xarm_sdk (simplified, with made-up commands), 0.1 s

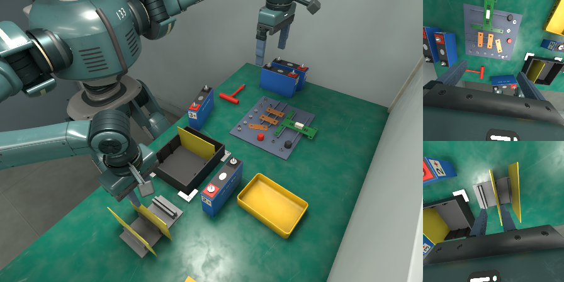R 467 -212 935, 0 1 -100, 6 -100 -1, 30. L 480 290 1080, -1 -1 -100, 0 -100 1, 110. Base. Camera 791 -312 1425, -47 49 -73, 76 65 -4
right.set_servo_cartesian([466.6, -211.6, 934.5, -179.6, 0.1, 3.3])
right.set_gripper_position(230)
left.set_servo_cartesian([479.5, 290.3, 1080.0, 179.6, 0.3, 0.1])
left.set_gripper_position(850)
base.move(0.0, 0.0, 0.0)

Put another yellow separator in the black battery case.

right.set_servo_cartesian([469.5, -221.5, 928.8, -179.9, 0.1, 3.3])
left.set_servo_cartesian([479.7, 290.7, 1080.3, 179.6, 0.3, 0.1])
